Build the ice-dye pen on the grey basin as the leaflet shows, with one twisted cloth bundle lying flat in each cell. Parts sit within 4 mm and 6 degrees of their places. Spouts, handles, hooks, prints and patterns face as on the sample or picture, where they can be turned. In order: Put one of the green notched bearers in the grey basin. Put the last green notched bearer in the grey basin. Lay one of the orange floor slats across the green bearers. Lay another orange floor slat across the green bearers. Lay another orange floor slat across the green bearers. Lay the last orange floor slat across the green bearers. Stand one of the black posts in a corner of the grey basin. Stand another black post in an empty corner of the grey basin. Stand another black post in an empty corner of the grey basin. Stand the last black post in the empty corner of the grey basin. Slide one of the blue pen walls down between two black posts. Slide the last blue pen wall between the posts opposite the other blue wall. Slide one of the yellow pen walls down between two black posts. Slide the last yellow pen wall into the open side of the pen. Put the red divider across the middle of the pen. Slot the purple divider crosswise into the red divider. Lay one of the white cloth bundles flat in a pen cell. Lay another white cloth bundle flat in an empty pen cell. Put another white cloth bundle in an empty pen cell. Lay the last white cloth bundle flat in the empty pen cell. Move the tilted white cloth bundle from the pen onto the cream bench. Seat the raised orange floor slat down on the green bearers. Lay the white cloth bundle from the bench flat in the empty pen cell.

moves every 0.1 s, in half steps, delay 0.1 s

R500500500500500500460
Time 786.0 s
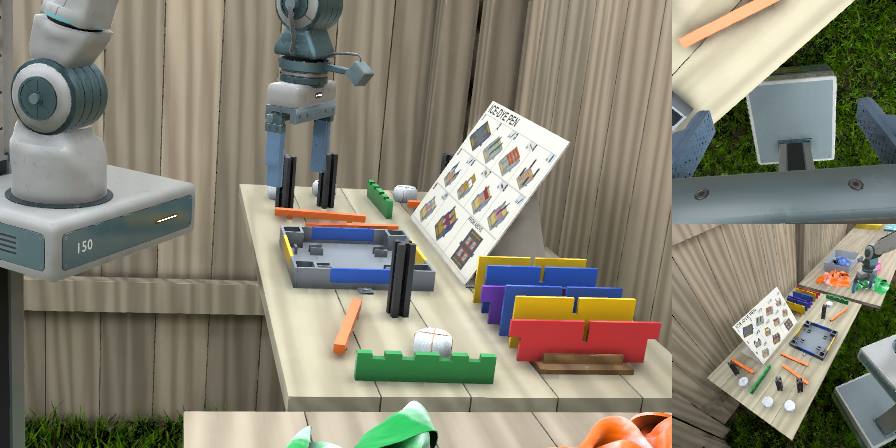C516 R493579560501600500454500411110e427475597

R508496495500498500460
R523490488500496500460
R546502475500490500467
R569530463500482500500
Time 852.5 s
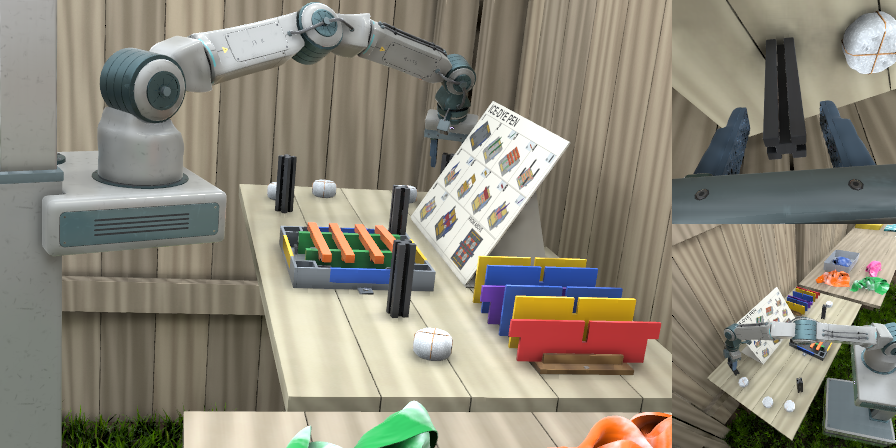C516 R573616771508593537402500521054e491544710

R500500500500500500460
R500500500500500500490
R500496500500500500490
R496476502500500500490
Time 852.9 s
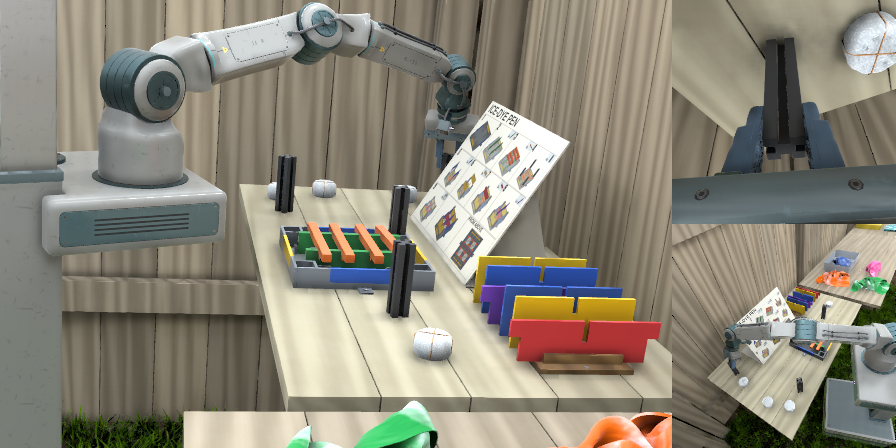C516 R573616771508593537402500521027e491544710

R488454503500496500500
R456440497500484500500e465434511
R421444486500470500500e447402510
R399452455500456500500e436382499
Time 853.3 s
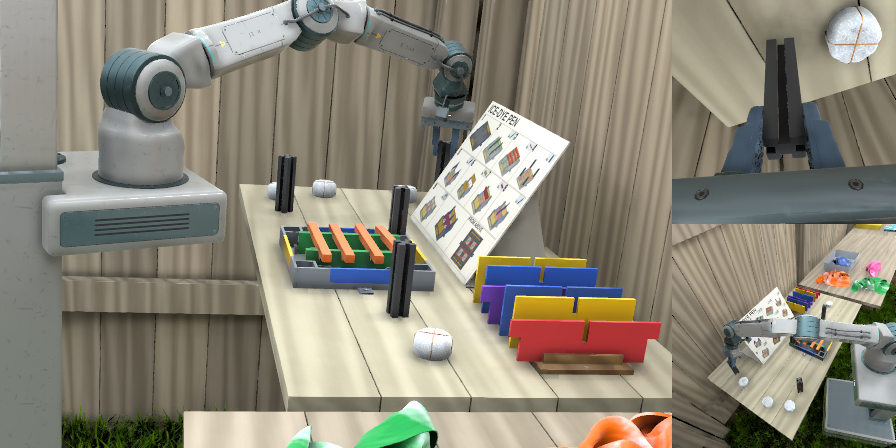C516 R568607770506593537401500514027e489538711

R396462423500448502500
R402472397498442502500
R408478388498440502500
R412484384498436502500
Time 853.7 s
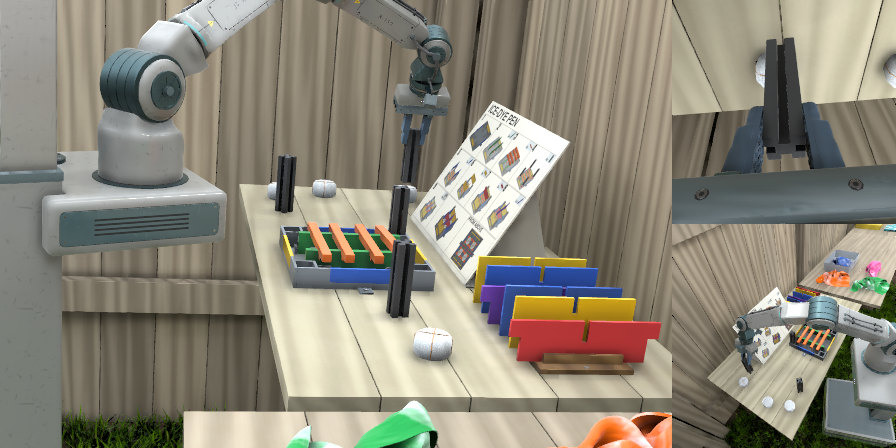C516 R548600755493593537402501479027e477515707

R415486380500434502500
R419488377500434502500
R419488375500434500500
R421490375498432500500
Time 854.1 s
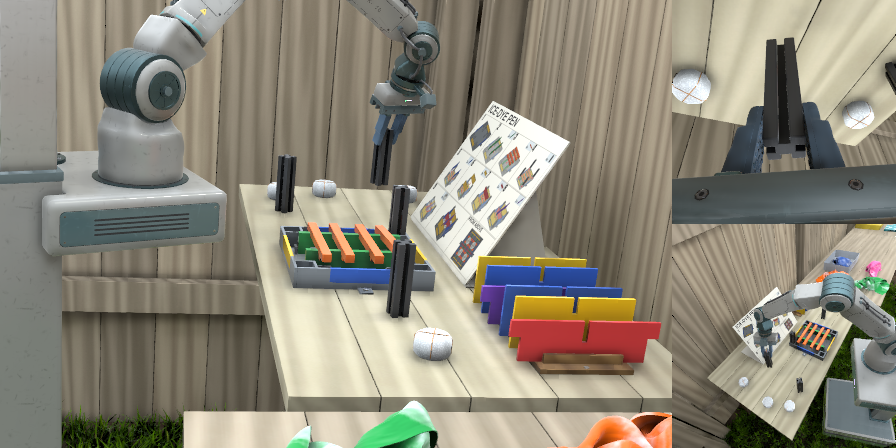C516 R531598732478593530420501440027e472500696

R421492373498432502500e473456456
R423494373498434502500
R425494373498434500500
R425494373498436500500
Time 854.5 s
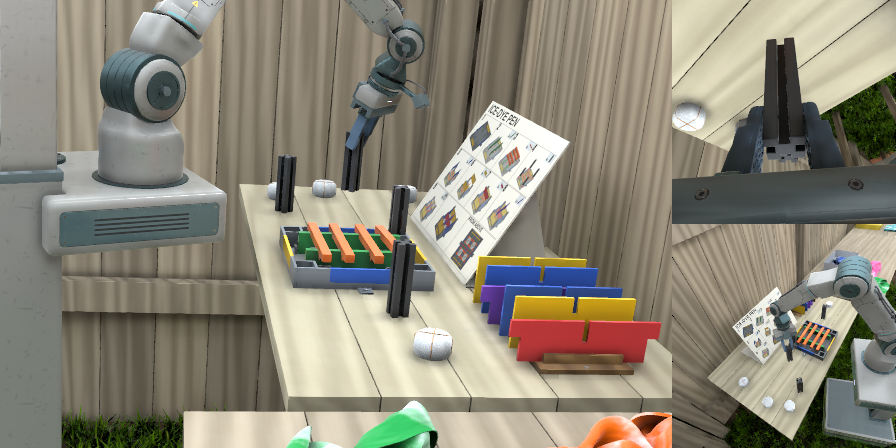C516 R516597707467593517455500411027e467490686

R425496373498438500500
R423502375498442502500
R425506379498446500500
R434514394500454500500
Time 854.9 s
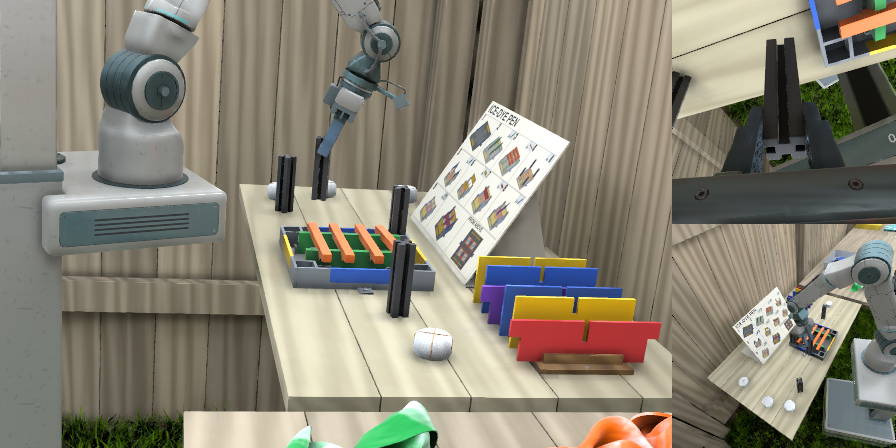C516 R500597683463593502495500400027e459482675

R446522418500464500500
R468538450498480500500
R486546479
R498536494
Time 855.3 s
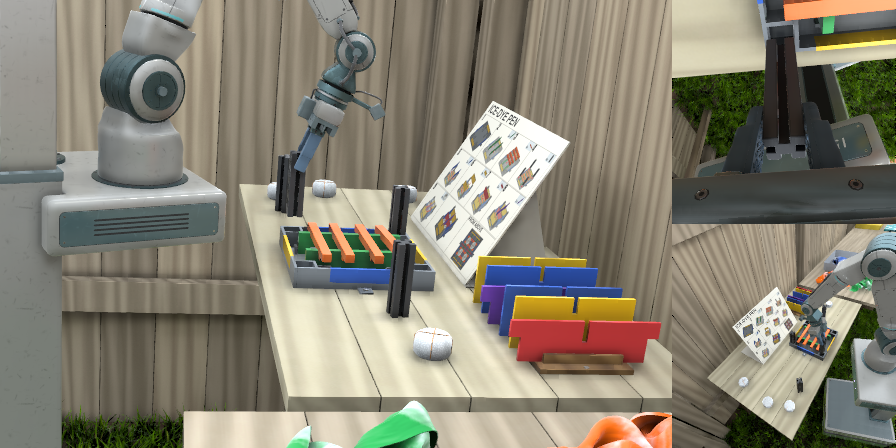C516 R491602669464593494516500401027e456479669

hold
hold
hold
hold
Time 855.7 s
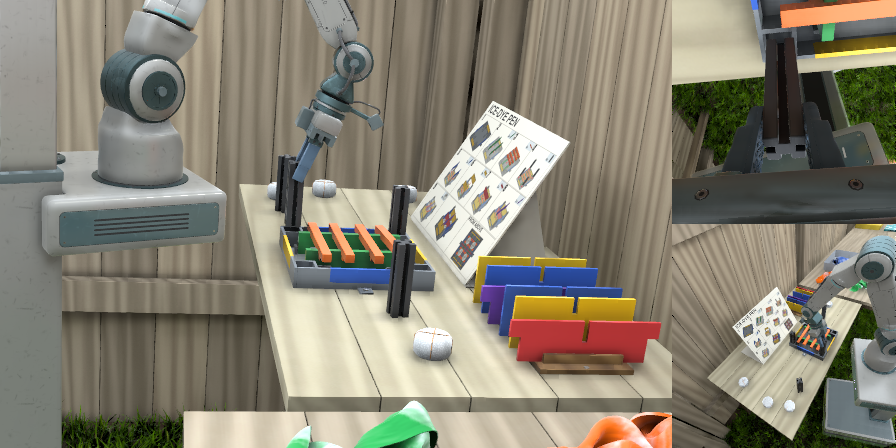C516 R491605668464593494515499401027e459481671

hold
R500506502
R500514502502500500500
R500520502
R498522500
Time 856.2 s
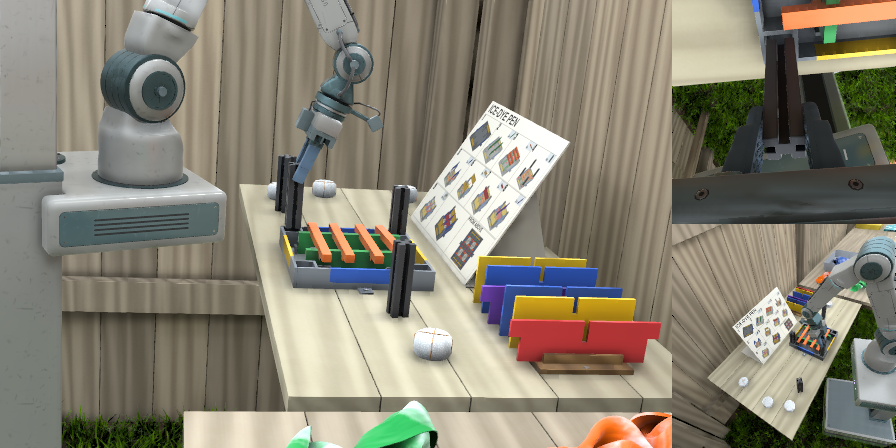C516 R491607669464593494515500401027e460481672

R498526500
R498528500
R500526500
R500518500
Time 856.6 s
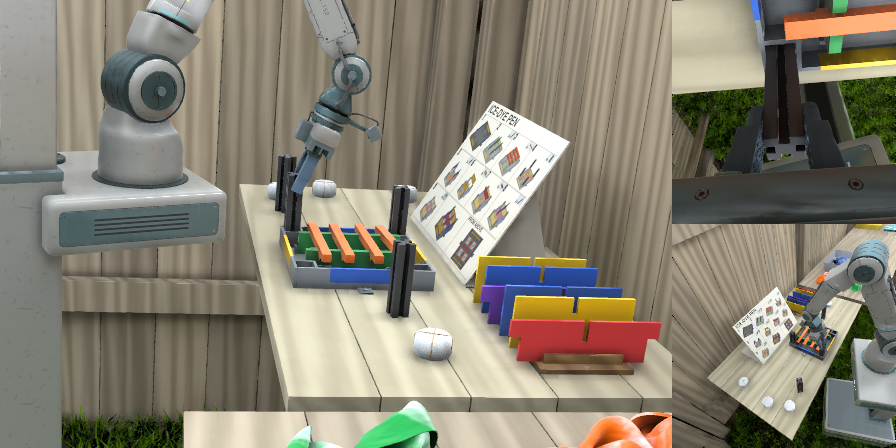C516 R491612669464593494516500401027e464483674

R500510500
hold
hold
hold
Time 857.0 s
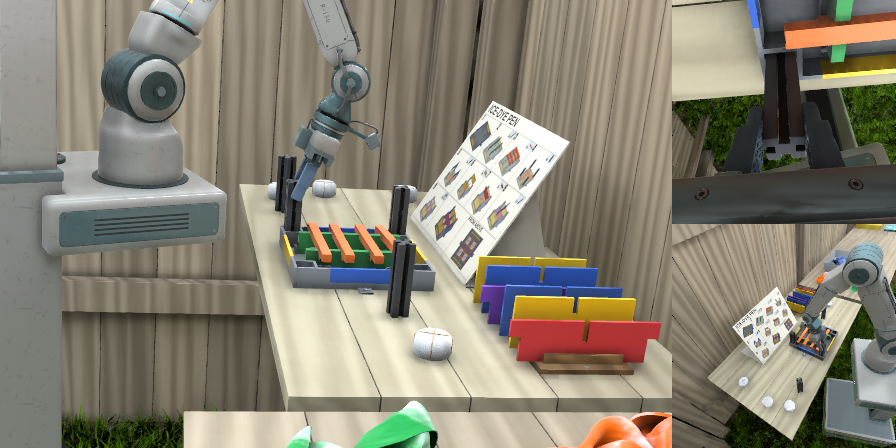C516 R491614669464593494515500401027e466485675

R500498500500500500517
hold
hold
hold
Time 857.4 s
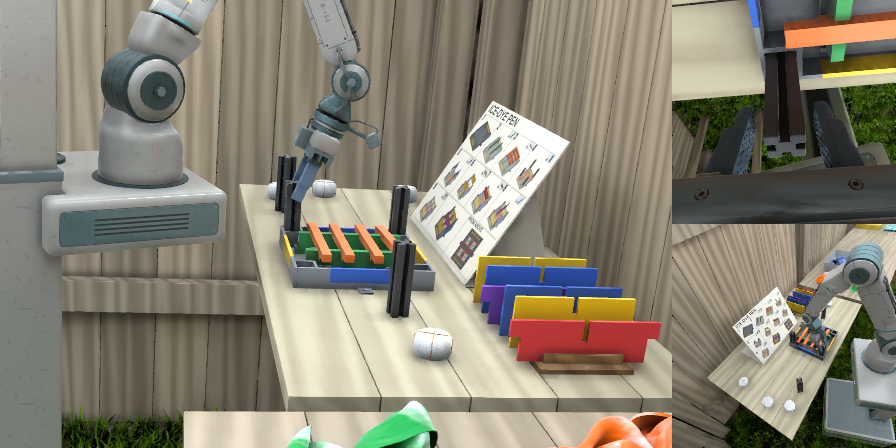C516 R491614669464593494515500401044e465485675

R500488500
R500466500
R500446502
R500440502
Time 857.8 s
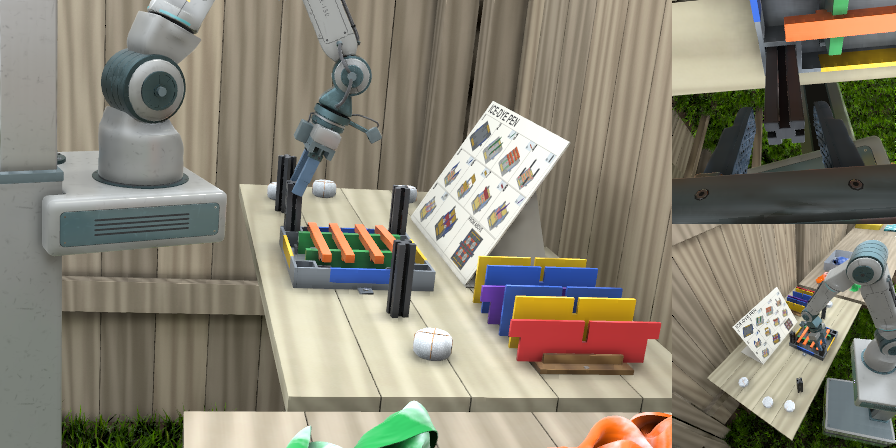C516 R491610669464593495515500401044e463483673

R499448516500496498500
R495460542502488496500
R489472575503478490510
R487480601505468484500
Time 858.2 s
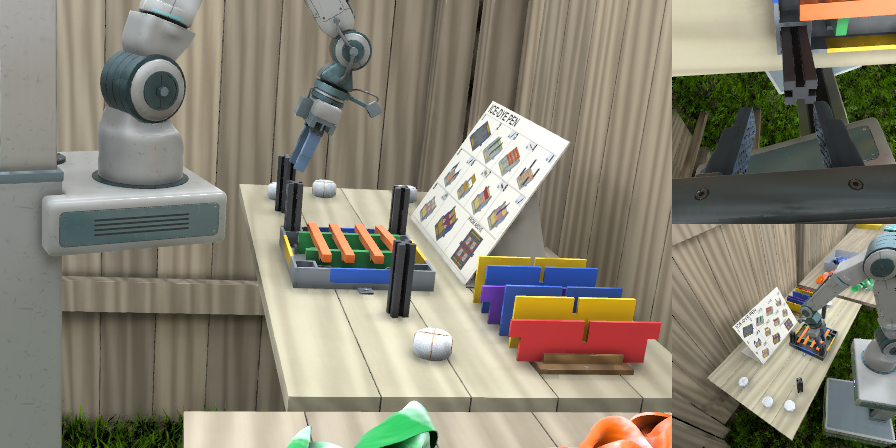C516 R490600674467594494520500402044e454478670

R486486615507462479500
R485490623509458479500
R485494623511458479500e468500528
R485498625513458479500
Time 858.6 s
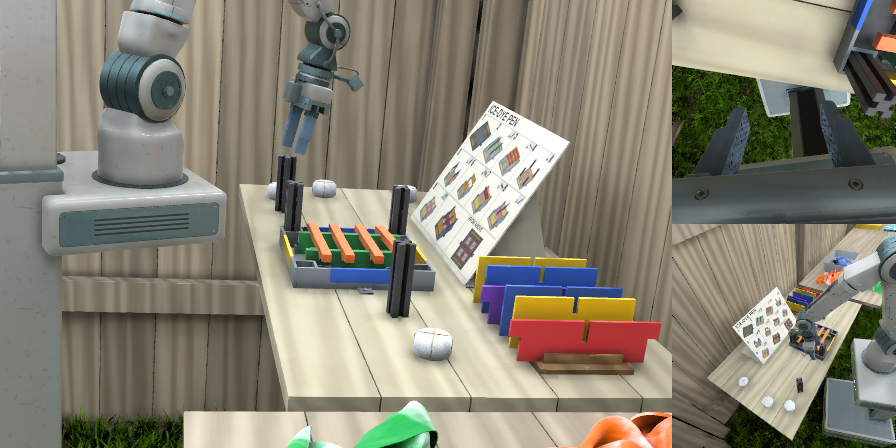C516 R487598697482598491546500411054e446476672

R485504623513460481500
R485512621513462483500
R487520601513468487500
R491530573511478491500
